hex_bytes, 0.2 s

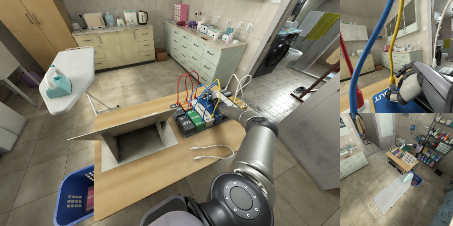R 247 526 656, -66 44 61, 55 -28 79, 11, tips 15 22 90, 15 56 91, 6 36 62, -8 34 55. Base. Head -28 48. Camera 1376, 0 74 67, 100 0 0

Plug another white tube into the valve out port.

82181B75B82989E8B9DAD800800800800800800800800800800800800800800800800800
